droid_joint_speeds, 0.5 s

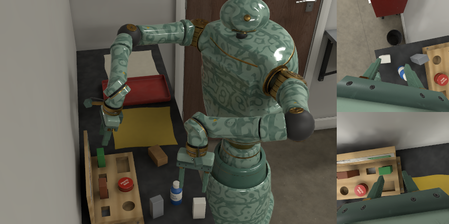R joints 112 16 -110 75 -118 89 -126, 626 -109 976, 28 -11 -95, -35 -94 1, 50. L joints 125 46 -121 111 112 -91 130, 513 270 979, 22 19 -96, 64 -77 0, 64. Torso joints 289. Base. Camera 1139 990 2047, -46 -63 -63, -81 59 0

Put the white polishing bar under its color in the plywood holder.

[0.06, 0.13, -0.01, 0.24, -0.03, 0.00, 0.01, 0.55, 0.00, 0.01, -0.15, -0.01, 0.00, -0.01, 0.50, 0.42, 0.001, 0.000, 0.000, 0.000]
